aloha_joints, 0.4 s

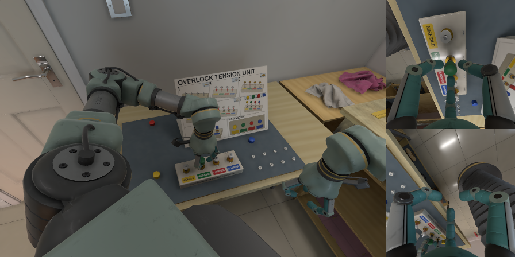R joints 89 12 -103 96 -120 91 51, 464 1 137, 0 0 -100, -99 -12 0, 36, tips 0 -26 132, 23 13 133, -23 13 133. L joints 62 66 -82 126 -140 100 115, 362 316 93, 0 0 -100, 8 100 0, 34, tips 0 26 146, 21 -12 146, -22 -13 147. Torso joints 390. Base. Head 47 46. Camera 81 61 665, 47 50 -73, 73 -68 0
[1.088, 1.153, -1.428, 2.201, -2.444, 1.739, 2.008, 0.24, 0.000, 0.026, 0.146, 0.021, -0.012, 0.146, -0.022, -0.013, 0.147, 1.556, 0.215, -1.805, 1.683, -2.094, 1.593, 0.885, 0.26, 0.000, -0.026, 0.132, 0.023, 0.013, 0.133, -0.023, 0.013, 0.133, 0.390, 0.000, 0.000, 0.000, 0.819, 0.811]

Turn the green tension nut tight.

[0.985, 1.145, -1.295, 2.198, -2.479, 1.806, 2.770, 0.17, 0.000, 0.022, 0.146, 0.017, -0.010, 0.146, -0.017, -0.010, 0.146, 1.557, 0.215, -1.805, 1.684, -2.094, 1.594, 0.885, 0.26, 0.000, -0.026, 0.132, 0.023, 0.012, 0.132, -0.023, 0.013, 0.133, 0.389, 0.000, 0.000, 0.000, 0.819, 0.811]
